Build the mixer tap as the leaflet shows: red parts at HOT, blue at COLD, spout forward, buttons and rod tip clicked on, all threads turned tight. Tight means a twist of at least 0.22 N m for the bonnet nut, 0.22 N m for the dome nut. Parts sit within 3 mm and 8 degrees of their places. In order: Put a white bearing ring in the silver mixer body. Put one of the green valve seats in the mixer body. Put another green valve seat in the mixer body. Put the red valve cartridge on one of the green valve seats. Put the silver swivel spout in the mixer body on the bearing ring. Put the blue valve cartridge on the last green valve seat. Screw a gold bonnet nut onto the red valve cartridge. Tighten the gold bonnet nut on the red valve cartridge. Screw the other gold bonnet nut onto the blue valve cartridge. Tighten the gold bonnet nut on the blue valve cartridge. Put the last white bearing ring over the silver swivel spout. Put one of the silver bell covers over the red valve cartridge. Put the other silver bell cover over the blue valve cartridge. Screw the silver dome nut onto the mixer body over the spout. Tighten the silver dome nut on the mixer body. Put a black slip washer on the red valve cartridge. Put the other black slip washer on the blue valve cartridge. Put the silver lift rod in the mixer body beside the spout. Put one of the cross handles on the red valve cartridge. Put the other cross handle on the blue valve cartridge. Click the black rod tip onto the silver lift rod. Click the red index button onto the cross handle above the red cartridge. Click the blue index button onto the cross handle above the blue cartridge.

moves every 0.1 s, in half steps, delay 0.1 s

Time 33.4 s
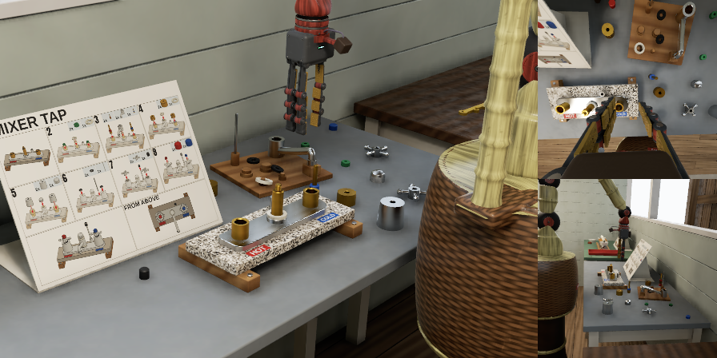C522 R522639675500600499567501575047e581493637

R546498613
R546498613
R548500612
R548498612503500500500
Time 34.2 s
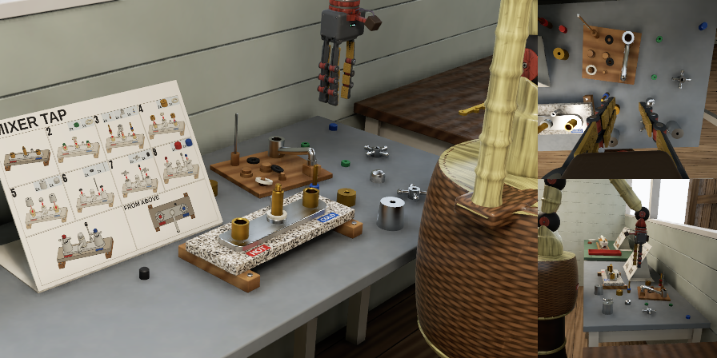C522 R540639721500600499567501575047e585499658

R544504607
R536536582
R524574550
R511604519
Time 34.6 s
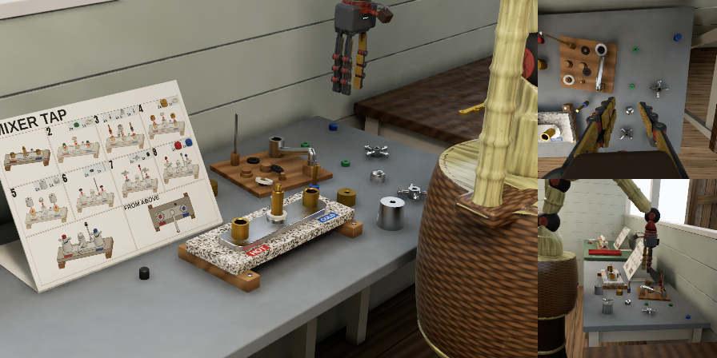C522 R549641742500600499567501575046e587505671

R504612505
R500610497
R502600496
R502582496
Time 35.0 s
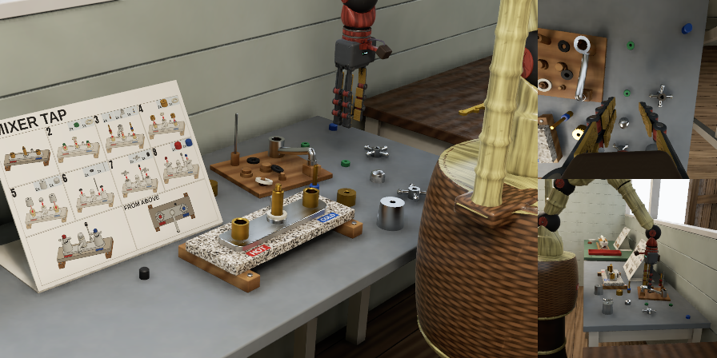C522 R550664745500600499567500574047e582517682

R502562496
R500538497
R500522497
hold
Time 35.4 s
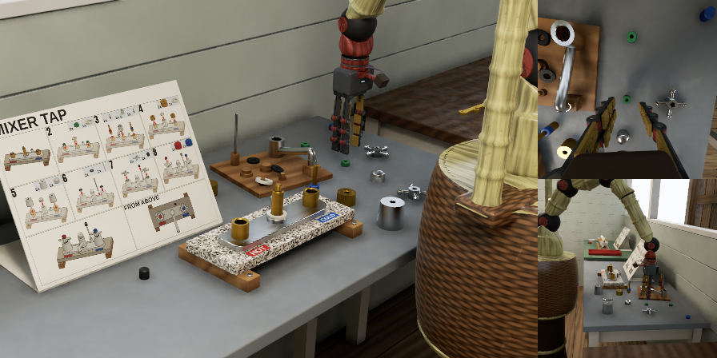C522 R550678745500600500567500574047e579526687

hold
hold
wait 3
R499498498
hold
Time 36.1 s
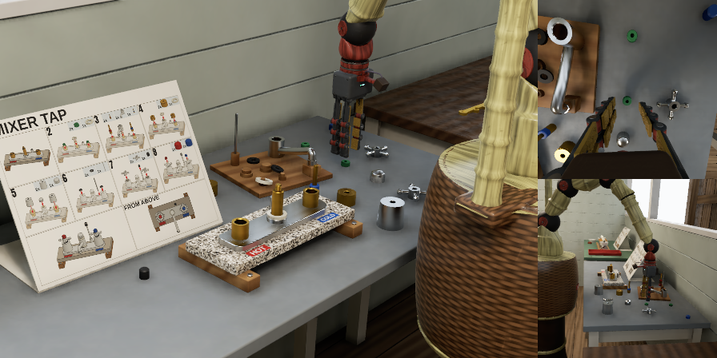C522 R550679745500600500567500575046e579526687

hold
hold
R499510498500500500487
R497524500
R499530498
